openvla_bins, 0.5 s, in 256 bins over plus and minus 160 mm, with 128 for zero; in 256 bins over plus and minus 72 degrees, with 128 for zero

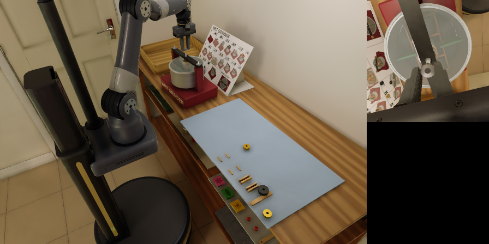R 11 -396 1325, 7 76 65, -86 37 -34, 22. Base. Camera 841, -7 -76 -65

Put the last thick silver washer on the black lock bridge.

129 144 141 128 128 128 0 128 128 128
